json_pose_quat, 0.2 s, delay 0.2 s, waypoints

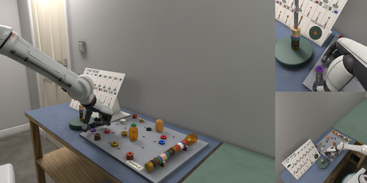R 532 160 24, -10 24 -97, 93 37 -1, 22, tips 24 36 154, 24 97 156, 9 62 106, -14 57 94, -30 56 84. Base. Camera 220 -689 429, 54 80 -24, 83 -56 0
{"arm": {"position": [0.532, 0.160, 0.024], "rotation": [0.111, -0.556, -0.821, -0.070], "gripper": 0.022, "thumb": [0.024, 0.036, 0.154], "index": [0.024, 0.097, 0.156], "middle": [0.009, 0.062, 0.106], "ring": [-0.014, 0.057, 0.094], "little": [-0.030, 0.056, 0.084]}, "base": [0.000, 0.000, 0.000]}

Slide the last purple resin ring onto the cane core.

{"arm": {"position": [0.532, 0.161, 0.024], "thumb": [0.024, 0.037, 0.154], "index": [0.024, 0.096, 0.156], "middle": [0.009, 0.062, 0.104], "ring": [-0.014, 0.057, 0.093]}}
